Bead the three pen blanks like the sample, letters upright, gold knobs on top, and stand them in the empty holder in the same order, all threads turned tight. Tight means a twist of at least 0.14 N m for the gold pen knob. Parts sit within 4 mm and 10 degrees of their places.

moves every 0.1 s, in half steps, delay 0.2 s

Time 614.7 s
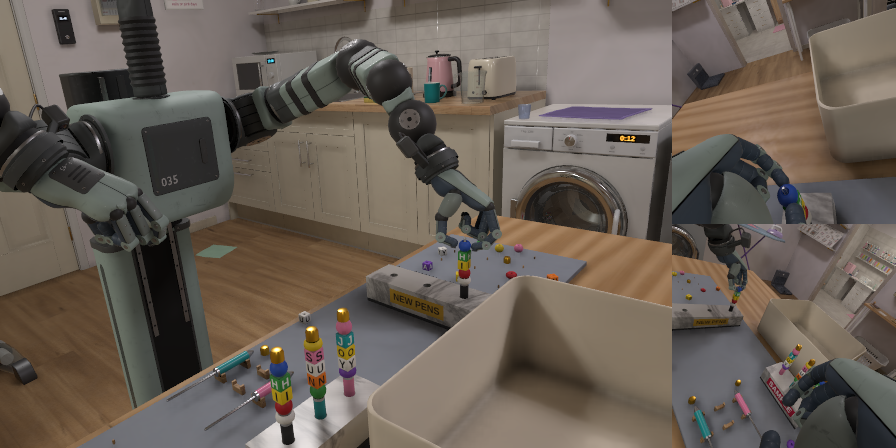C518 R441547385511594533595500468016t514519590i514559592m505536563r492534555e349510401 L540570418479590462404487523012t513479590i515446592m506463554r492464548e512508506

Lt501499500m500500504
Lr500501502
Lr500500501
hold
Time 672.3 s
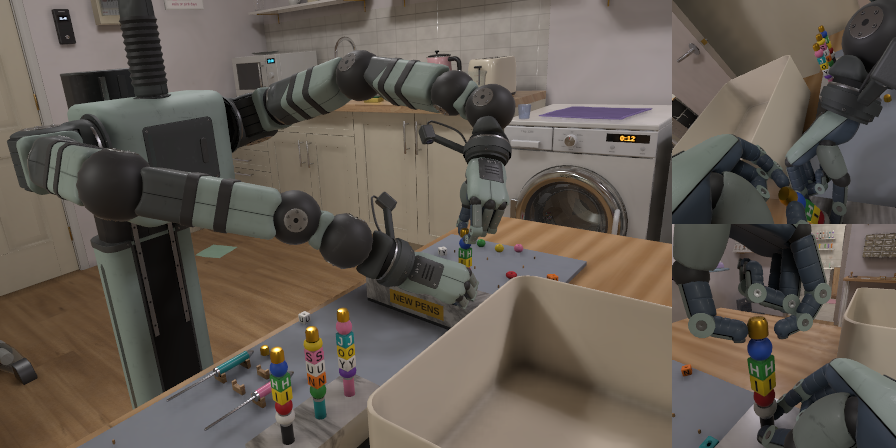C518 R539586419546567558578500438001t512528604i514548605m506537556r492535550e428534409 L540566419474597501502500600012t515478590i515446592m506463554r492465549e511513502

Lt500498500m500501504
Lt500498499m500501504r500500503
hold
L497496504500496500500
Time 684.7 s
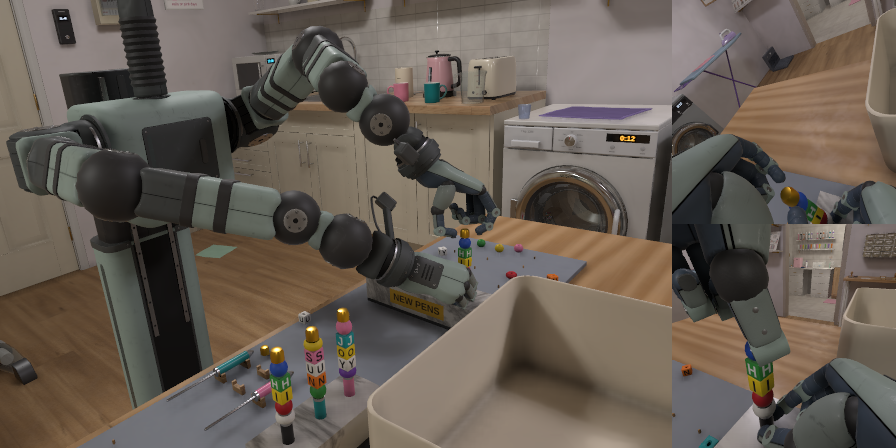C518 R539586419546567559578500438001t512529604i513548605m506537556r492535550e428534409 L541566420505596474402500480015t514480590i514441591m505464562r492466555e492501489

L498500505t500501501i500500501m500500501r500500501
Lt501500500i500501500
Lt500500501
L500498504t500496500i500504500
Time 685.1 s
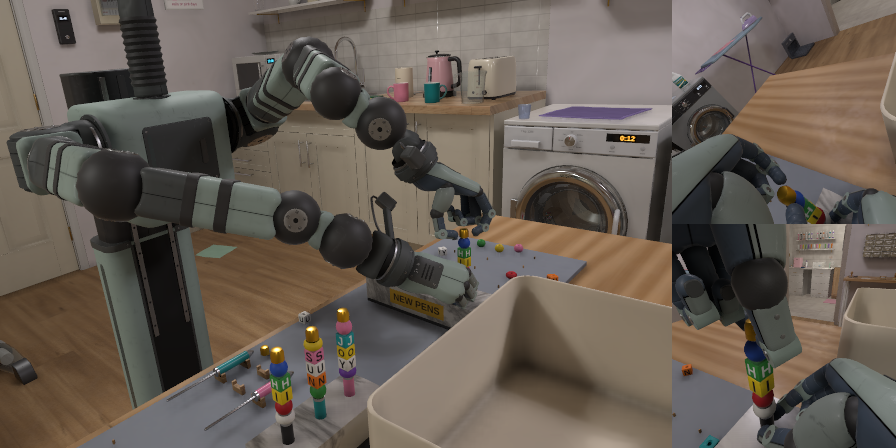C518 R539586419546567558578500438001t512529604i513548605m506537557r492535550e428534409 L541566420507597475404500471013t514479590i514443591m505464562r492466555e488505484

L501498506t500495500i500505500
hold
L498498505500504500500i500505500
L499498503500524500500t500503500i501505500
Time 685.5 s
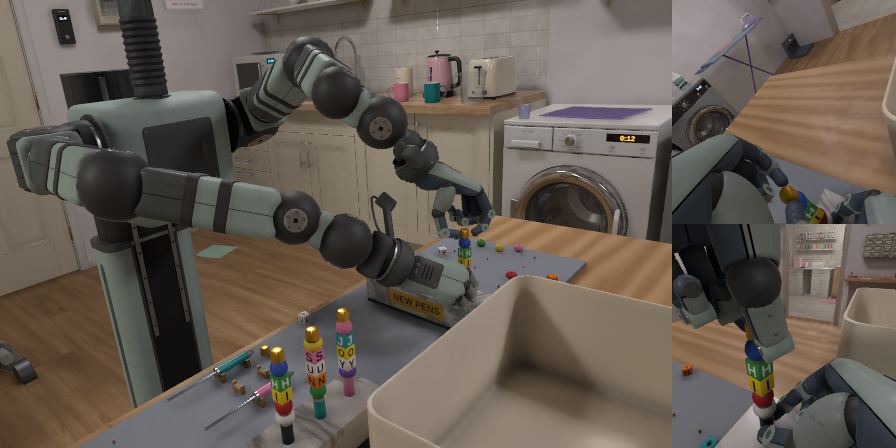C518 R539586419546567558578500438001t512529604i513548605m506537557r492535550e428534409 L541566421507597475404500472008t514475591i515447591m505464563r492466556e488505484

L502498504500550500500i501505500
L502496504500574500500i501505500e569466580
L501496502498590501500i500505500
L500498500498596501500i500505500
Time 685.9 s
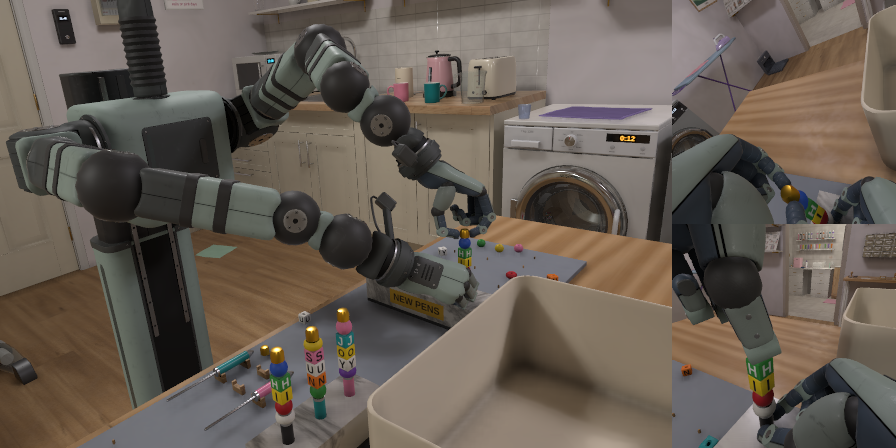C518 R539586419546567559578500438001t512529604i513548605m506537557r492535550e428534409 L541566421501597475400500496007t514477591i516452592m505464563r492466556e493501490

L499498498498596501500t500497499i500502498m500500499r500500499
Rt501506498 L498498496499598503500t501493498i501504497m500500498r500500498
Rt501507498i501495499m500500499 L496498497499598503500t501490496i502507494m500500497r500500497
Rt501508498i501494499m500500498r500501499 L496498497498598501500
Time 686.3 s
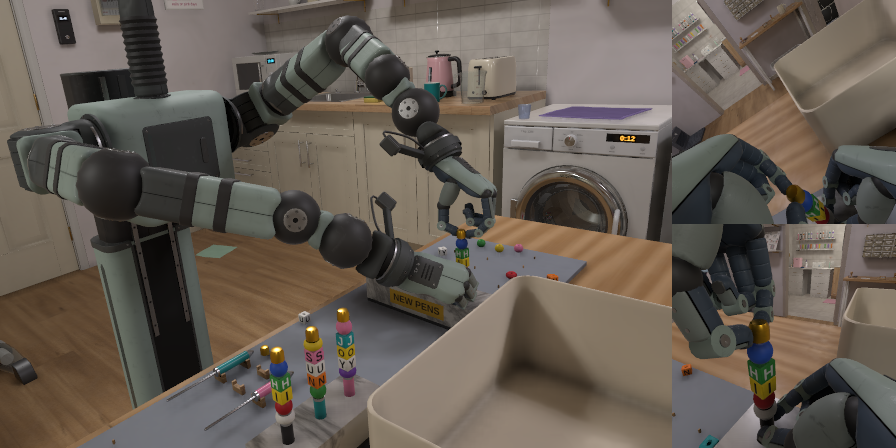C518 R539586419546567558578500438001t512528604i513548605m506537557r492535550e428534409 L541566420484597480421500561005t514476590i516455592m505464562r492466556e507497508

Rt501510497i501494498r500501498 L496498497498596501500t501491497i502511494m500500497r500500498
Rt501511497i501493498m500500498 L494500501498584501500m500500497r500500498
Rm500500498r500501498 L492500502498566501500t501494498i499509495m500500498
L493502503500536500500t501498499i503503499m500500501r500500501
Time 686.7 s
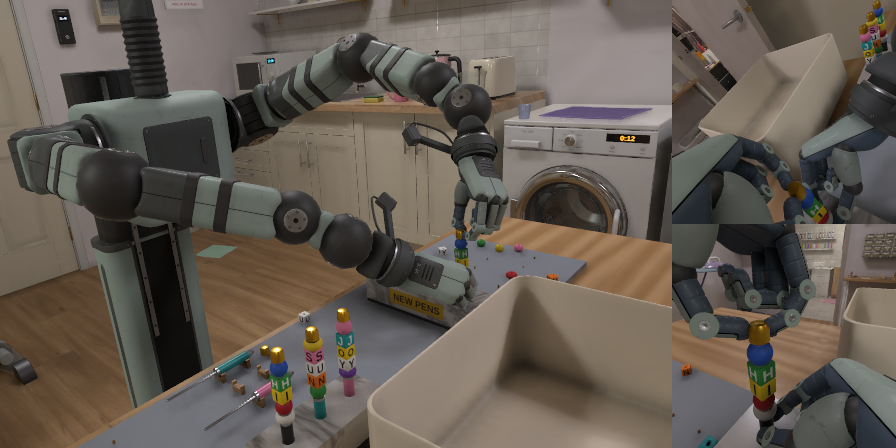C518 R539586419546567558578500438001t512528604i514547605m506537555r491536549e428534409 L541566420475597494479500598002t514473590i517454592m505464559r492466553e512505509

Lt500501499i503499500
L494502505m500500502
L495502504501500502500t500502500i501499499
Lt501502500i501499499
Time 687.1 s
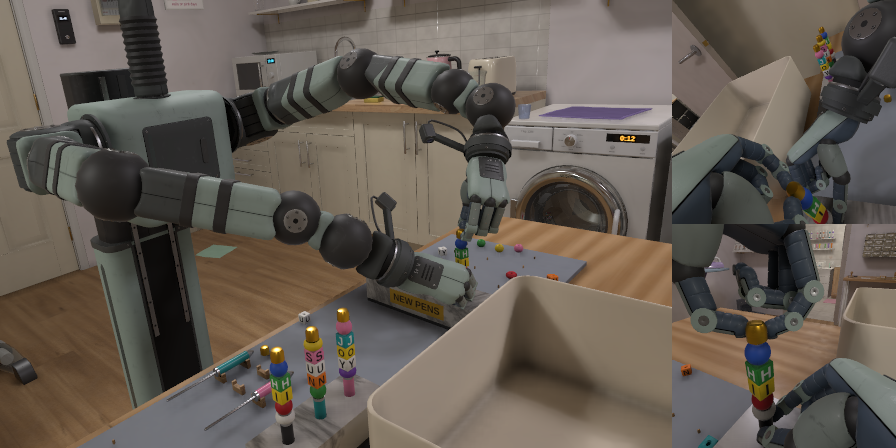C518 R539586419546567558578500438001t512528604i514546605m506537554r491536547e428534409 L541566420474597500502501600002t514473589i518453593m505464559r492466553e511512503

Rt502509497m499501499 Lt500504500i500495499m500500501
Rt502510497 Lt500508500i499490499r500500501
Rt502509497i501494497 Lt499509501i497488499m500500502r500500502
Rt502505499i501496499m500499500 Lt499506501i496492500
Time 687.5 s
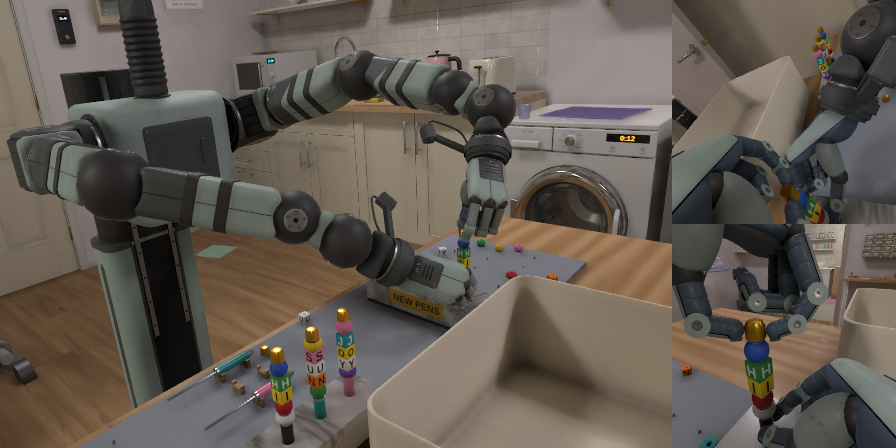C518 R539586419546567558578500438001t512529604i513547605m505538553r491536547e428534409 L540566420474596500502500600008t514477589i519449592m505464560r492466553e511513503

Rt502504499i501497499m500499502r500499501 Lt499501501i497497500
Rm500499503r500499502 Lt500498500i498500500m500500501
Ri500495498
Rt501506498i500494498 L497496504i499500500
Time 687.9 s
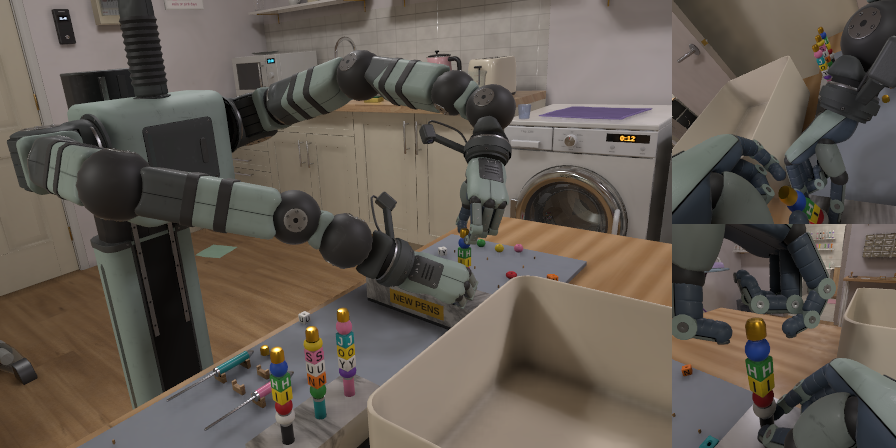C518 R539586419546567558578500438001t512529604i514548606m505537554r492536548e428534409 L540566420474596500502500600019t513483590i515440592m505464562r492466555e511513503

Rt502507498i501493498 L497496504500496500500
Rt501504499i500497499 L497496504500480500500
L497494504499458498500
Rt502505499i501496499 L498494505501430497500
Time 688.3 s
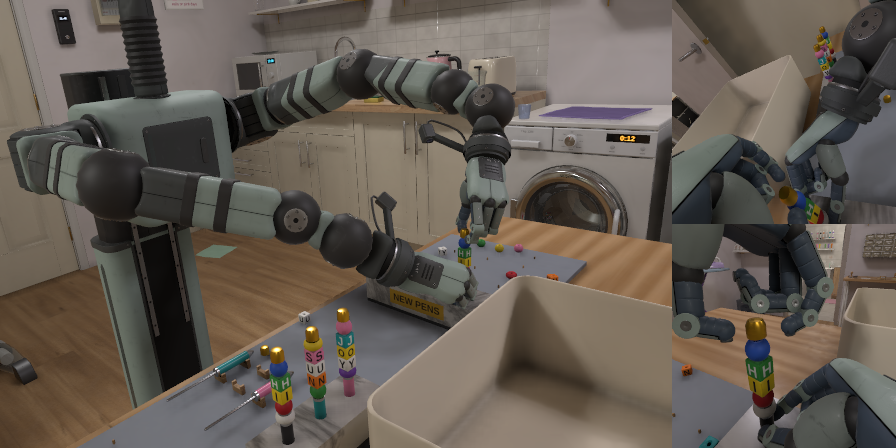C518 R539586419546567558578500438001t512529604i513548605m505537556r491535549e428534409 L540566420474596500499500600017t514481590i514440591m505464562r492466555e511512503

Rr500500501 L499496507502408499500
Ri501495498 L498498505500400500500e488466512
Rt502506498i501493498r500499500 L498498505501398497500
Rt502507497i501493497m500500499r500500499 L498498505502398499500
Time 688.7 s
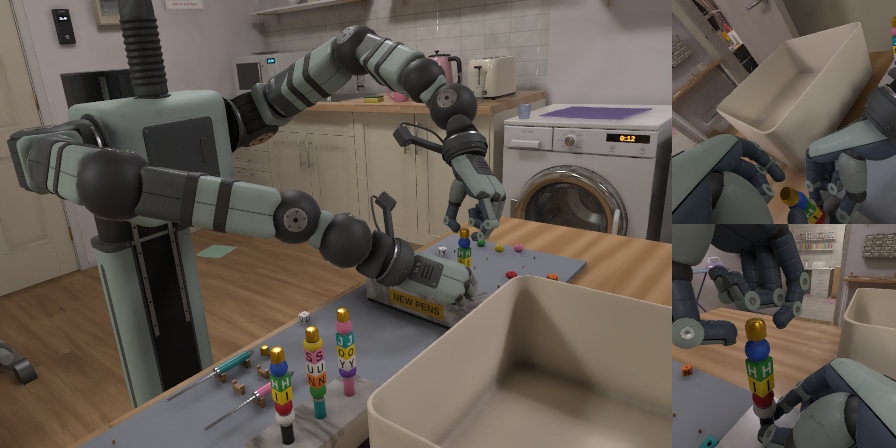C518 R539586419546567558578500438001t512529604i514548606m505537556r492535550e428534409 L541566420477596486447500585017t514481590i514440591m505464562r492466555e511502511

Rt502507498i501494498 L497498504502398499500
Ri501493498r500501499 L496500502501398497500
Rt501504499i500497499 L496500502501400497500t500499500i500502500
Rt501505499i500495499 L494504501502418499500i500501500
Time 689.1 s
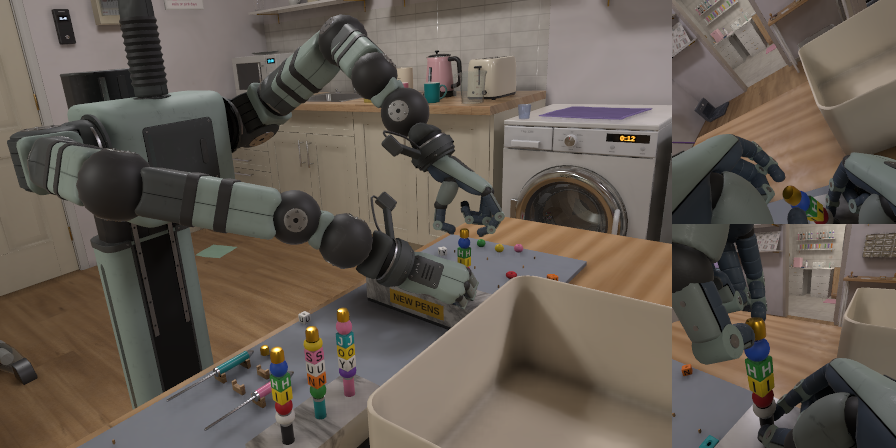C518 R539586419546567558578500438001t512529604i514548605m505537555r491535549e428534409 L541565421492597475404499526017t514481590i514440591m505464562r492466555e504497504

Rt501504499i500496499 L495506503500440500500t500497500i500503499m500500499
Rm500500501r500499501 L495504503500468500500t500499500i500501500m500499500
Lm500500501
Rm500500502 Lt501496499i501504499m500500499r500500499
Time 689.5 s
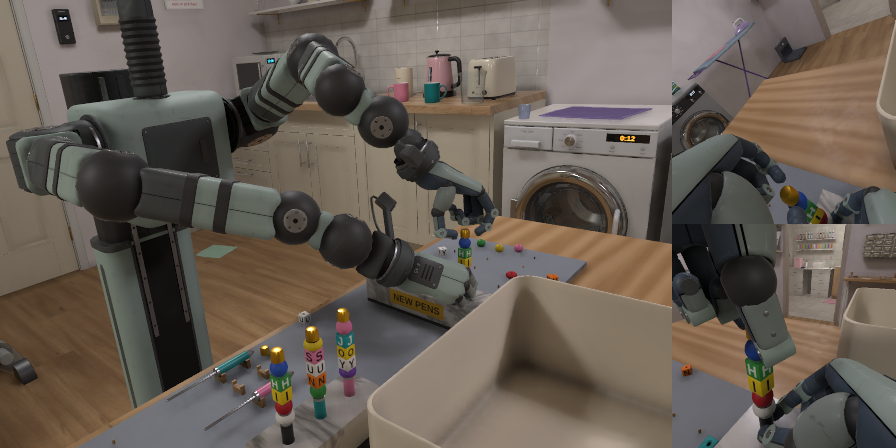C518 R539586419546567559578500438001t512529604i513548606m505537555r491536549e428534409 L541566420507597475404500473014t514480590i514442591m505464562r492466555e490504486

Rr500500501 Lt500500501i500501500m500500501r500500501
Lt500499500i500501500m500500499r500500501
L500498504i500500501m500500501r500500501
Lt500496500i500504501
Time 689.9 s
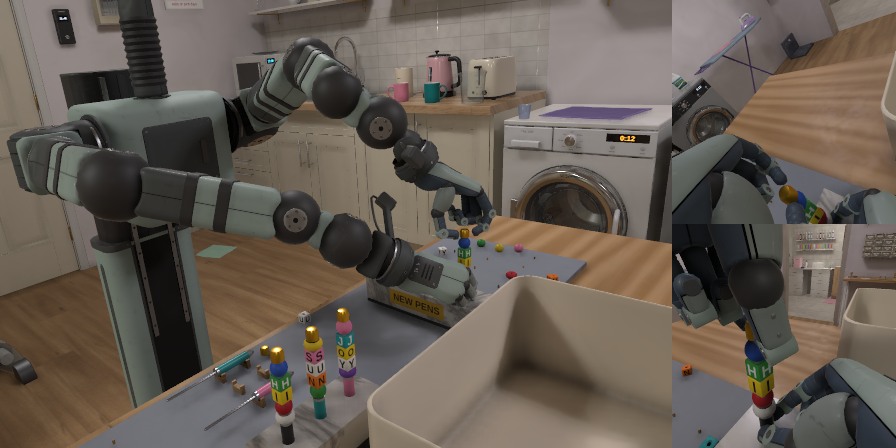C518 R539586419546567558578500438001t512529604i513548606m505537557r492535550e428534409 L541566421507597475404500472012t514478590i515444591m505463562r492466555e488506484

hold
L499498503500504500500t501496500i501505500
L501498502500524500500t501497500i501506500
L502498504500548500500i501506500
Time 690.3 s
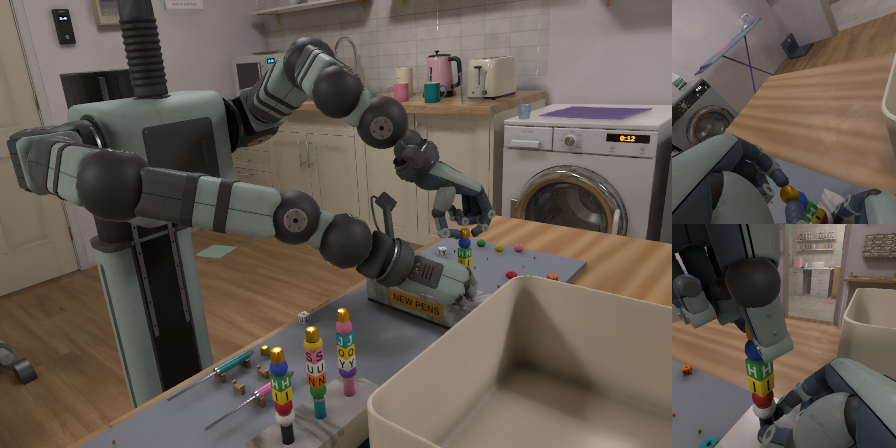C518 R539586419546567558578500438001t512529604i513548606m505537557r491535550e428534409 L541566421507597475404500472008t514475590i515447592m505464563r492466556e488506484

L502498504498572501500t500498500i500505500
L499498503498590501500t500501500i500501499
L498498501498596501500t500497498i501504497m500500499r500500499
L500498500498598501500t500493496i501507495m500500497r500500497
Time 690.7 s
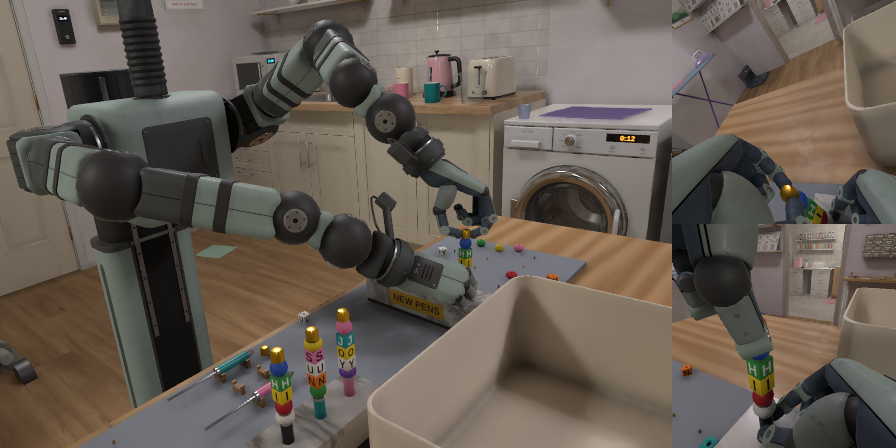C518 R539586419546567558578500438001t512529604i513548606m505537557r491535550e428534409 L541566420497597475401500512004t515474591i515452593m505464563r492466556e497499495

L499498498498598501500t501491495i502509495
Rt501506498i501495498 L499498498498598501500m500500497
Rt501507498i501494498m500500499r500500499 L498496496498598501500t500491496i502510495m500500497r500500498
Rt501508498i501493498m500500498 L496498497498596501500r500500498
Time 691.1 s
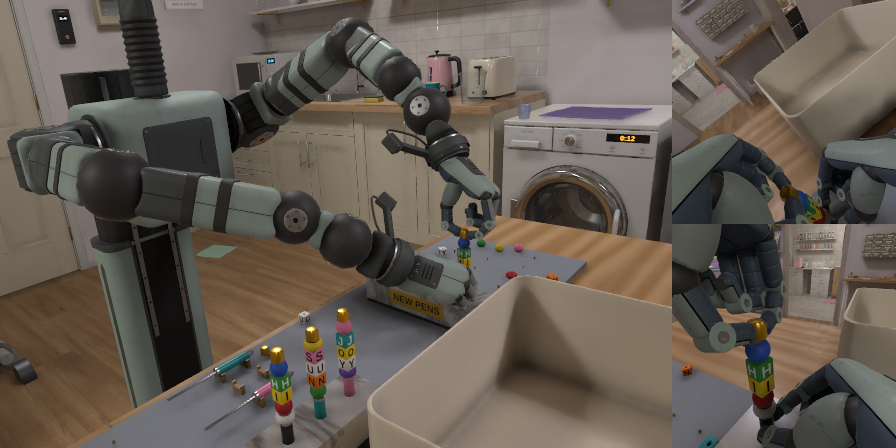C518 R539586419546567558578500438001t512529604i513548606m505537557r491535550e428534409 L541566420481597483433500574003t515473590i516452591m505463560r492466553e508498510

Rt501509497i501493497r500501498 L497498499498584501500m500500497r500500498
Rt502510497i502492497m500500498 L496500502500564500500t501493497i501508496
Rm500500498r500501498 L495500503500536500500t500498499i500503499m500500501r500500501
Rt502509498i501493498 Lt501500500i500499500
